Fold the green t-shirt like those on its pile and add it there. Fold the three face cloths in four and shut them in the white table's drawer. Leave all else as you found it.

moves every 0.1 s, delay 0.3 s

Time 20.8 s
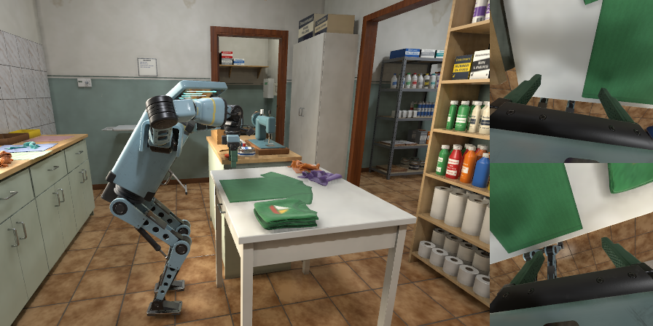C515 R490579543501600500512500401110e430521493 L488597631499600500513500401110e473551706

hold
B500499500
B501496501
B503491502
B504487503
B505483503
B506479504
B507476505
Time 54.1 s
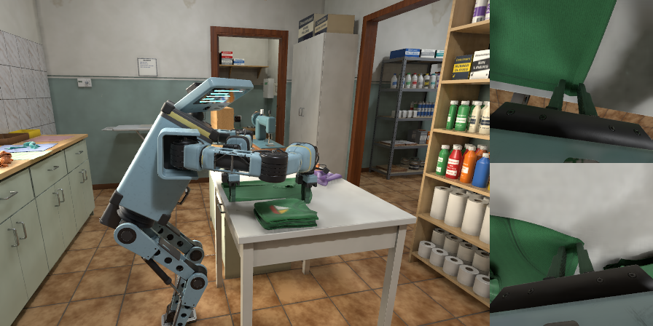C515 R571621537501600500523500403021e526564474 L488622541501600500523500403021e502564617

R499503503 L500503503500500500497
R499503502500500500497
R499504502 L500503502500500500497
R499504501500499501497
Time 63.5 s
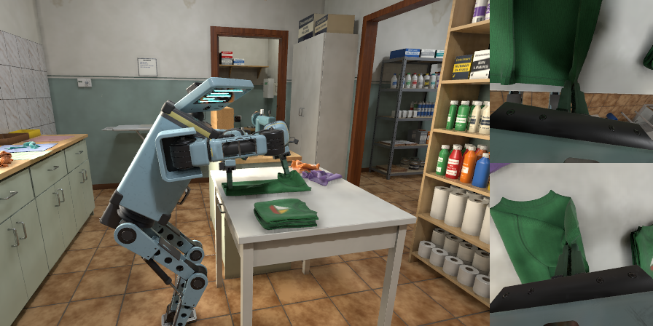C515 R555603579529592474518468407004e528551517 L485614555506595471521470407004e498567646

R496517518495500494500 L498505507494500498500
R496518517495500494500 L498506507494500498500
R496518515495500494500 L499507507495500499500
R497515511496500496500 L499506505496500499500
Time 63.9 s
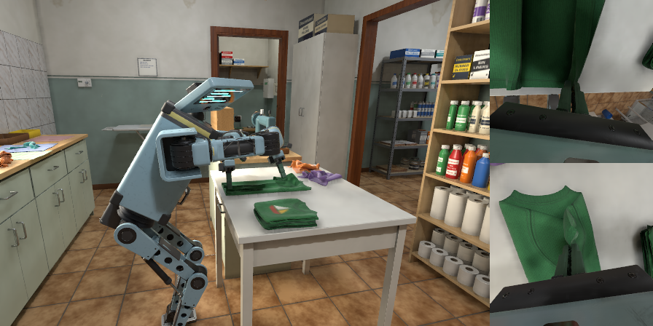C515 R554611588537587467515459410004e525555530 L484616558508593463521462410004e495571654

R499510507497500497500 L499505503497500499500
hold
hold
hold
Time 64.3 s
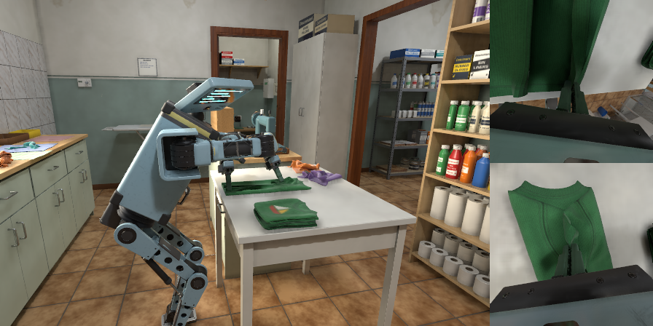C515 R552617593542582461512453413004e521559539 L484618561510590457520456412004e492575660

R500500500
hold
hold
hold
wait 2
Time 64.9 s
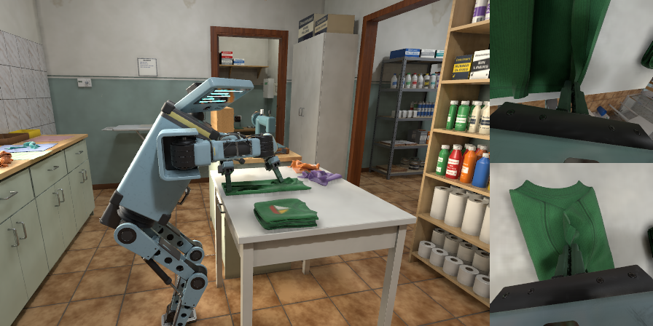C515 R552617593543582461512453413004e521559539 L484618561510590457520456412004e491575660

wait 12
R500500500500500500516 L500500500500500500516
R500500501 L500500501
R499499502 L500500502501500501500
R499499502 L499500502
R500499501 L499500501501500500500
R500499501 L500500501
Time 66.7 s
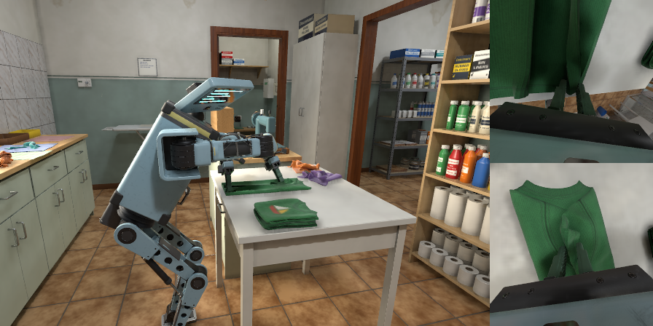C515 R552617594542582461512453413020e521559539 L483618561509590458520457412020e491575660

hold
hold
hold
hold
